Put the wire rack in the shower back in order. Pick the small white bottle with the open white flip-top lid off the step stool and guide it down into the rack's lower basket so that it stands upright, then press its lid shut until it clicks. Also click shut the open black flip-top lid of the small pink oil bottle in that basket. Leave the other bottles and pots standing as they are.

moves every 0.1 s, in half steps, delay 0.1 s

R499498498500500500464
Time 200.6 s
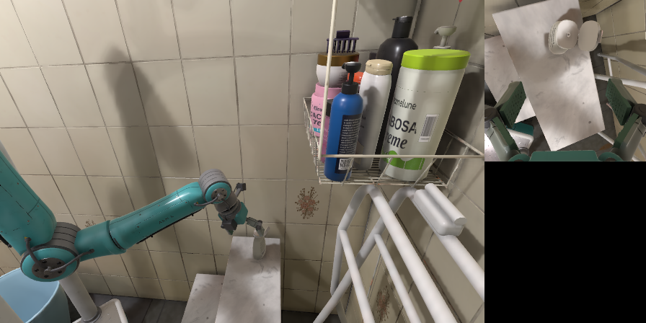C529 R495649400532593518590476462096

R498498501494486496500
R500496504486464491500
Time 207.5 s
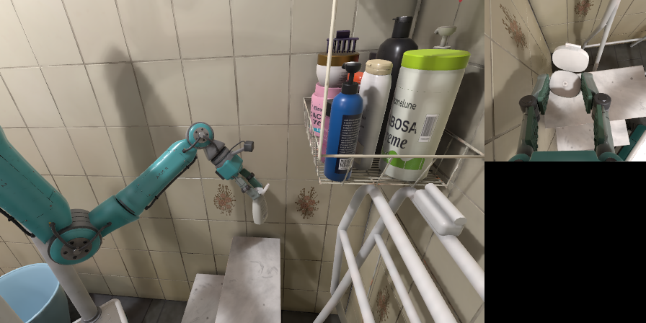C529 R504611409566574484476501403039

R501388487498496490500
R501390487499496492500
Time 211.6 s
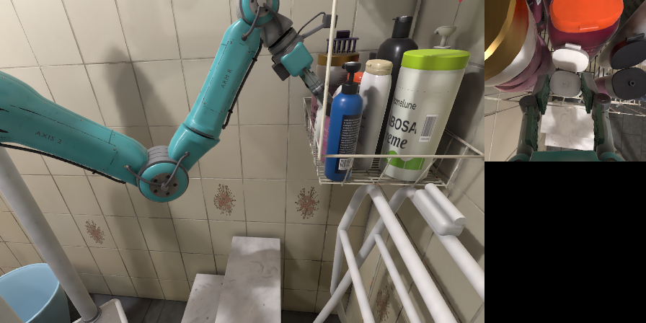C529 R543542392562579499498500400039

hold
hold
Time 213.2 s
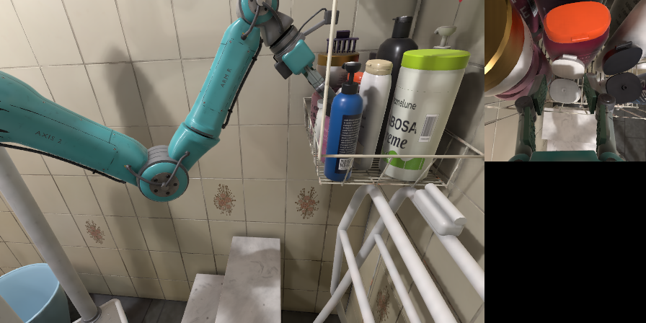C529 R546539391566575496493501400046

R519494495499502498500
R510498498
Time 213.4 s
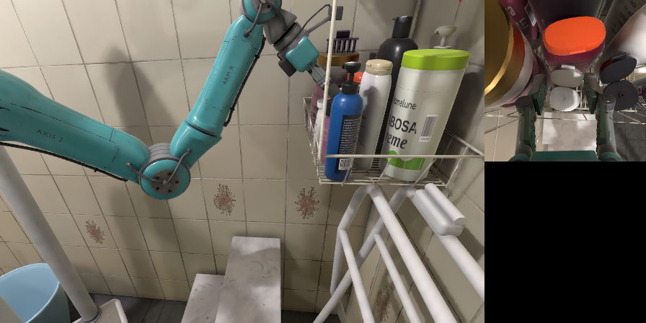C529 R548538391566575495492500400046

R502498499
hold
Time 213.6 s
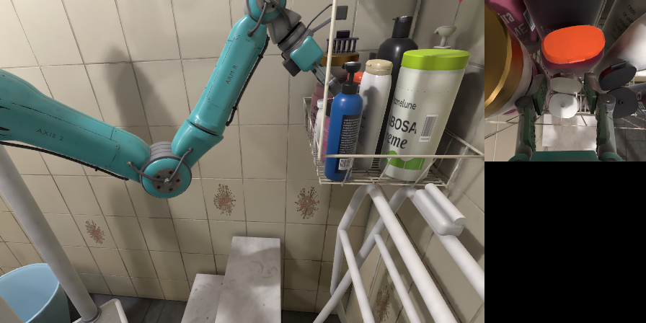C529 R550538390567574494491500400047

R497496499500500500483
hold
hold
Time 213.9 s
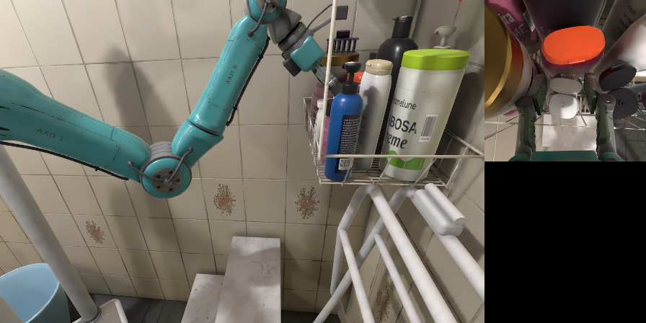C529 R550538390567574494491500400047

hold
R497498499
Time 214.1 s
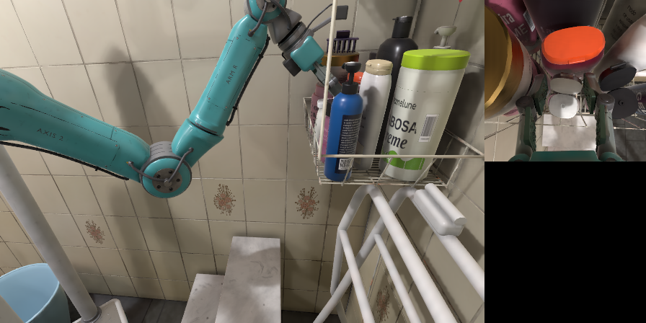C529 R550538390567574494491500400040

hold
hold
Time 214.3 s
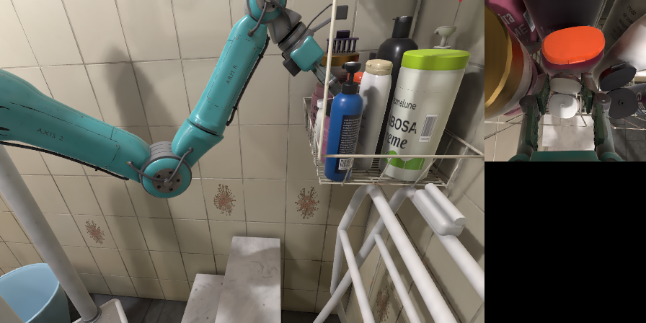C529 R550538390567574494491500400039

R496500500500500496500
R496502500498500490500
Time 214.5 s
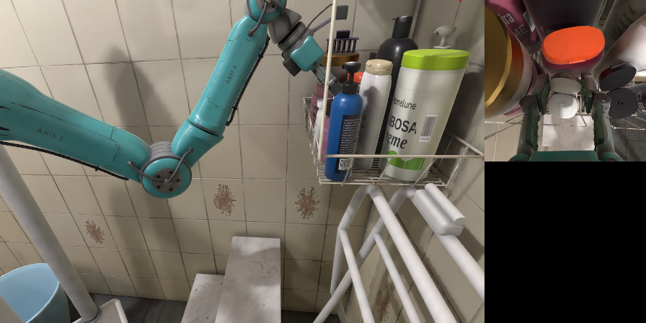C529 R550538390567574494491500400039

R496502501497500486500
R494502502495500482500
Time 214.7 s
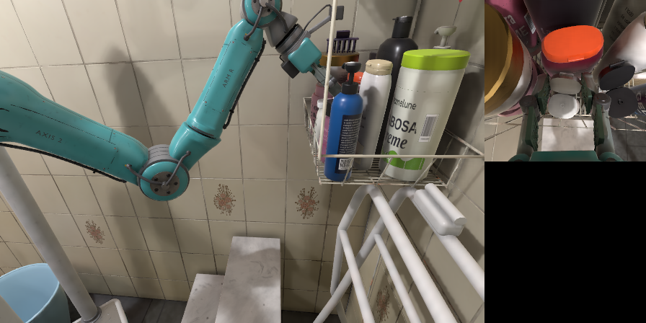C529 R550537390571571493491499400039

R494502500495500481500
R494502500494500479500
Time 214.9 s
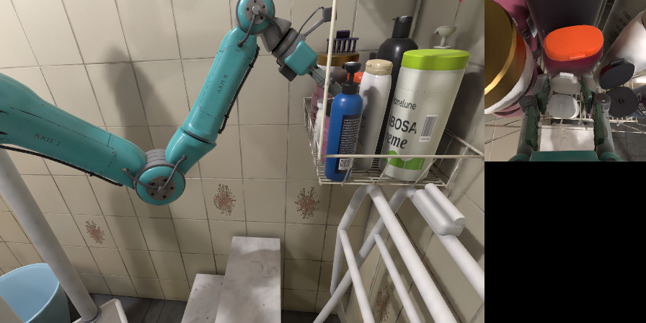C529 R549537390577563492491498400039

R494502500494500479500
R494504500492500479500
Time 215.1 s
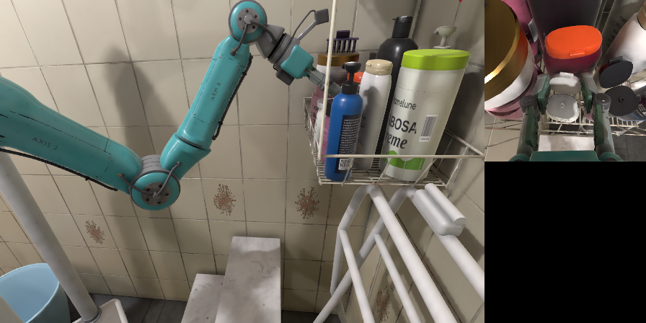C529 R549537391581558491491497400039

R494504500492500479500
R494504500494500479500
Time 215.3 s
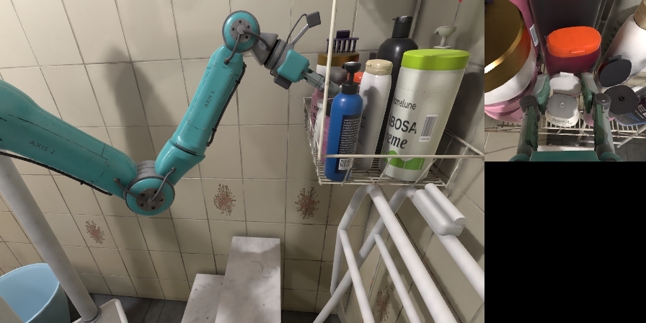C529 R548537391587548489490494401039

R494504500494500479500
R494504500492500479500
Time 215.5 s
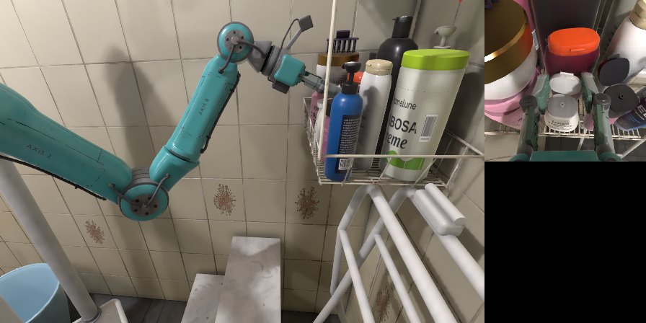C529 R548537391590542488490493401039

R494504500492500479500
R494504500494500479500
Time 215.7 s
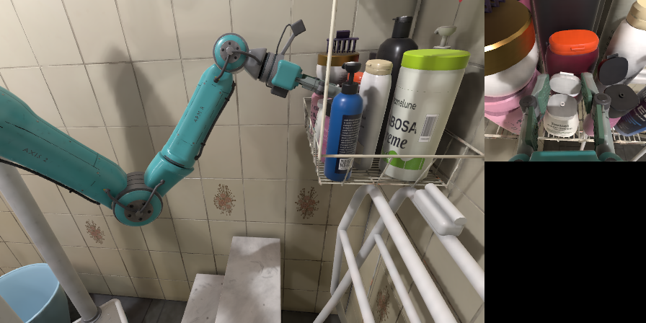C529 R547538391594532486489491401039

R492504501494500479500
R492506501493500481500
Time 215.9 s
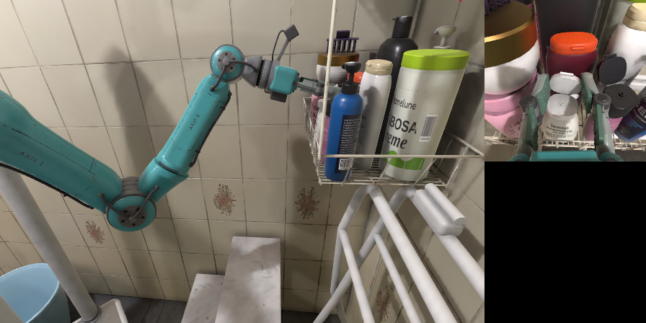C529 R547538391596523486488490401039

R494506500493500481500
R494506500493498481500
